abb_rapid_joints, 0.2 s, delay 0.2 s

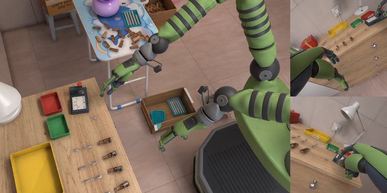R joints 36 14 28 112 56 -4 -77, 685 -353 59, 34 12 -93, 94 -4 33, 0, tips 23 81 135, 23 107 144, 5 30 67. L joints -40 26 2 104 -57 47 75, 557 -62 90, 0 0 -100, -100 0 0, 77, tips 20 -18 147, 23 -110 144, 6 -110 144. Torso joints 293. Camera 900 289 1042, -26 -49 -83, -92 39 6
T_ROB_R: MoveAbsJ [36.0,14.3,28.2,111.6,56.4,-3.8,-77.1], vmax, fine, tool0;
T_ROB_R: g_MoveTo 0.0;
T_ROB_R: Set_thumb [23.1,81.2,134.6];
T_ROB_R: Set_index [23.2,107.3,143.9];
T_ROB_R: Set_middle [5.4,30.0,67.3];
T_ROB_L: MoveAbsJ [-40.3,26.3,2.0,103.8,-57.3,47.3,74.9], vmax, fine, tool0;
T_ROB_L: g_MoveTo 77.4;
T_ROB_L: Set_thumb [20.4,-17.8,146.7];
T_ROB_L: Set_index [23.2,-110.2,143.8];
T_ROB_L: Set_middle [6.1,-110.3,143.7];
Set_torso [293.2];

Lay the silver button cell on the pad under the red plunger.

T_ROB_R: MoveAbsJ [34.5,27.0,32.8,104.6,54.7,-12.4,-79.0], vmax, fine, tool0;
T_ROB_R: Set_thumb [22.7,80.9,134.5];
T_ROB_R: Set_index [23.4,107.4,144.0];
T_ROB_R: Set_middle [5.3,30.3,68.0];
T_ROB_L: MoveAbsJ [-40.3,26.2,2.0,103.9,-57.3,47.3,74.9], vmax, fine, tool0;
T_ROB_L: g_MoveTo 77.1;
T_ROB_L: Set_thumb [20.5,-17.5,146.8];
